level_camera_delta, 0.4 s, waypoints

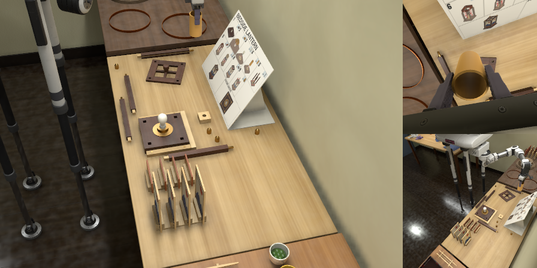R 2 1015 1703, 2 100 1, 13 1 -99, 50. Base. Camera 1275, 2 70 71, 100 -2 0

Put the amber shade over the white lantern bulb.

R438506344499542501493 B500500500
